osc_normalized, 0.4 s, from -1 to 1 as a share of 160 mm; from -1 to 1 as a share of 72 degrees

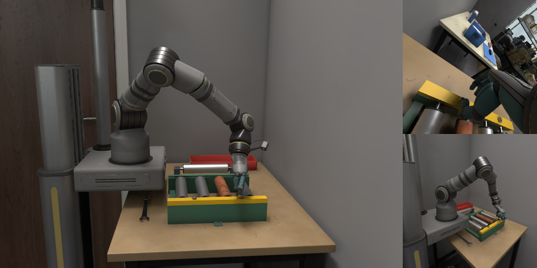R 406 -202 94, 1 1 -100, -29 -96 -1, 14, tips 14 21 90, 14 58 92, 6 36 62. Base. Camera 207 -1098 465, 9 97 -21, 100 -8 1

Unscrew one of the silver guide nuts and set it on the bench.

[-0.001, 0.038, -0.002, 0.001, 0.001, -0.496, 0.64, 0.000, 0.000, 0.000, 0.000, 0.000, 0.000, 0.000, 0.000, 0.000, 0.000, 0.000, 0.000]
